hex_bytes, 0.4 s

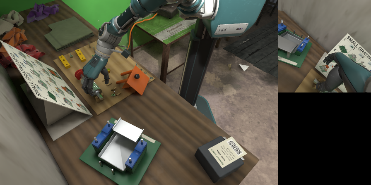R -180 606 538, -3 100 -4, -67 -5 -74, 70, tips 15 4 125, 23 89 125, 7 89 125, -10 40 66, -21 39 60. Base. Camera 1556, -1 77 64, 100 2 0

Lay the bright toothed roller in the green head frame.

32071095087280694D449800800800800800800800800800800800800800800800800800800
